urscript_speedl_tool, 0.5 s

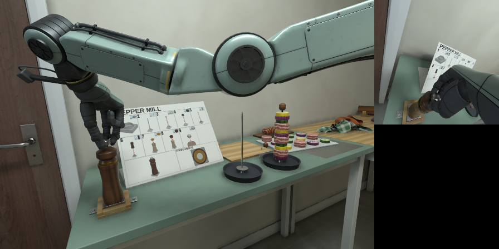R -235 124 484, 0 100 0, 19 0 98, 14, tips 19 39 148, 30 72 149, 8 72 149, -13 52 68. Base. Camera 325, -1 19 98, 100 6 0

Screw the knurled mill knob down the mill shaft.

speedl(in_tool([0.001, 0.000, -0.007, 0.00, 0.00, 0.00]), a=5)
rq_move(255)
set_thumb([-0.005, -0.035, 0.019])
set_index([0.003, 0.019, 0.009])
set_middle([0.002, 0.017, 0.010])
set_ring([0.000, 0.000, 0.000])
set_base([0.000, 0.000, 0.000])
